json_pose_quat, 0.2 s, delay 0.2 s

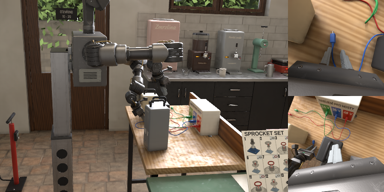R 503 -73 281, 43 22 -87, 46 -89 0, 0. L 444 146 20, 53 2 -85, 4 -100 0, 29. Base. Camera -59 -1756 757, 24 93 -27, 97 -24 4
{"right": {"position": [0.503, -0.073, 0.281], "rotation": [0.058, -0.940, -0.229, -0.245], "gripper": 0.000}, "left": {"position": [0.444, 0.146, 0.020], "rotation": [0.004, -0.962, -0.021, -0.274], "gripper": 0.029}, "base": [0.000, 0.000, 0.000]}

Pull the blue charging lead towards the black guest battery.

{"left": {"position": [0.450, 0.151, 0.023], "rotation": [0.014, -0.960, -0.055, -0.273]}}
